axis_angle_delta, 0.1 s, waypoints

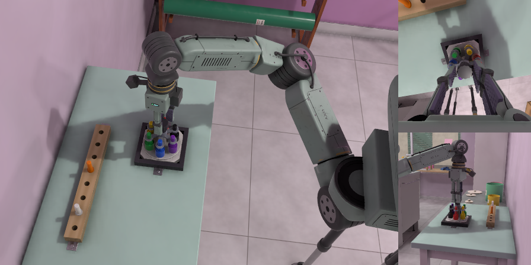R 706 -122 125, 0 0 -100, -14 -99 0, 38. Base. Camera 558 535 1054, 4 -57 -82, -98 -17 7

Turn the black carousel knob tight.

position: 0.0 0.0 0.0; rotation: 0.08 -0.09 -0.99 0.5; gripper: 2.4
base: 0.0 0.0 0.0
